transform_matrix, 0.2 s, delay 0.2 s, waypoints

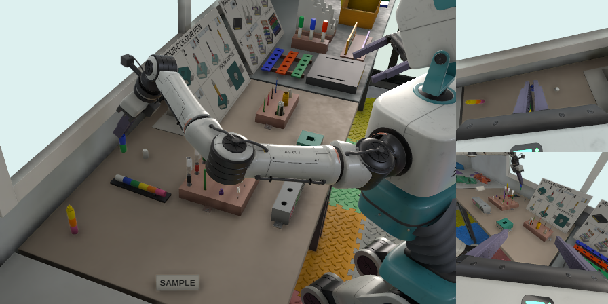R 440 -246 184, 39 83 -40, 92 -39 10, 128. L 602 551 158, 47 24 -85, 45 -89 0, 10. Base. Camera -415 1012 930, 61 -50 -61, -61 -79 4
right matrix: 0.070 0.917 0.392 0.440 0.403 -0.385 0.830 -0.246 0.912 0.100 -0.397 0.184; gripper: 0.128
left matrix: 0.756 0.451 0.475 0.602 0.383 -0.892 0.238 0.551 0.531 0.002 -0.847 0.158; gripper: 0.010
base: 0.000 0.000 0.000

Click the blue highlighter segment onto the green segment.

right matrix: 0.070 0.918 0.391 0.441 0.404 -0.385 0.830 -0.246 0.912 0.100 -0.398 0.184
left matrix: 0.691 0.578 0.435 0.567 0.491 -0.816 0.306 0.596 0.531 0.002 -0.847 0.170; gripper: 0.000
